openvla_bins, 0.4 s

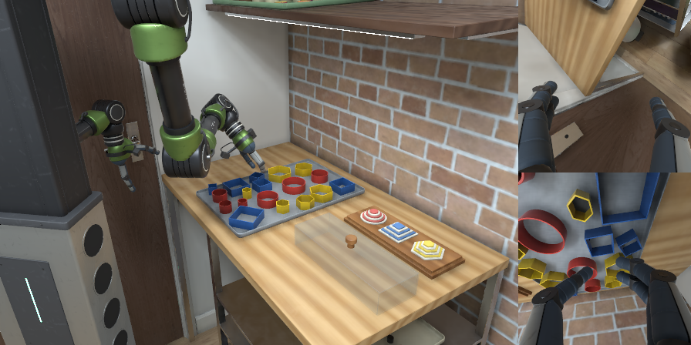R -3 -24 1413, 42 65 63, -50 -41 76, 33, tips 0 -26 146, 12 24 147, -12 24 147. L -391 -11 1422, 42 51 75, -39 85 -35, 126, tips 0 75 145, 12 -74 147, -12 -74 147. Base. Camera 682, -4 -90 -43

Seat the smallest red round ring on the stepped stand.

109 162 95 110 97 127 67 128 128 128 128 128 128 128 128 128 128 128 128 128 128 128 255 128 128 128 128 128 128 128 128 128 128 128 128
